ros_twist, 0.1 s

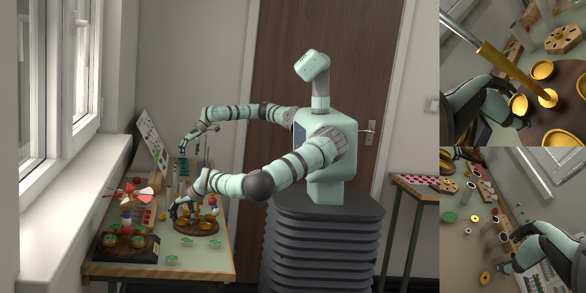R 502 -385 162, 0 -1 -100, 91 43 -1, 51, tips 13 8 105, 20 71 106, 6 71 105. L 518 91 36, 0 0 -100, -88 48 0, 54, tips 12 -3 105, 20 -70 105, 5 -69 106. Base. Camera 532 1634 689, -8 -97 -23, -99 6 9

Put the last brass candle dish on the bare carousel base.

right_twist: {linear: {x: 0.000, y: 0.000, z: 0.000}, angular: {x: 0.00, y: 0.00, z: 0.00}}
right_gripper: {position: 0.051}
right_thumb: {thumb_x: 0.000, thumb_y: 0.000, thumb_z: 0.000}
right_index: {index_x: 0.000, index_y: 0.000, index_z: 0.000}
right_middle: {middle_x: 0.000, middle_y: 0.000, middle_z: 0.000}
left_twist: {linear: {x: 0.000, y: 0.000, z: 0.000}, angular: {x: 0.00, y: 0.00, z: 0.00}}
left_gripper: {position: 0.053}
left_thumb: {thumb_x: 0.000, thumb_y: 0.000, thumb_z: 0.000}
left_index: {index_x: 0.000, index_y: 0.000, index_z: 0.000}
left_middle: {middle_x: 0.000, middle_y: 0.000, middle_z: 0.000}
cmd_vel: {linear: {x: 0.000, y: 0.000}, angular: {z: 0.00}}
